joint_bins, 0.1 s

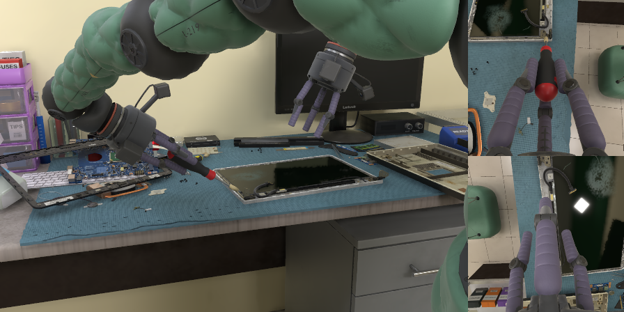R joints -11 63 10 47 6 59 -114, 702 51 150, 1 42 -91, 86 47 23, 51. L joints 29 65 20 19 34 87 87, 681 306 105, 13 -81 -57, -87 -37 33, 25. Torso joints 205. Camera -185 429 364, 93 -24 -28, -25 -97 -2

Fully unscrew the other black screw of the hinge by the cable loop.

128 128 128 128 128 128 128 128 128 128 128 128 128 127 128 1 128
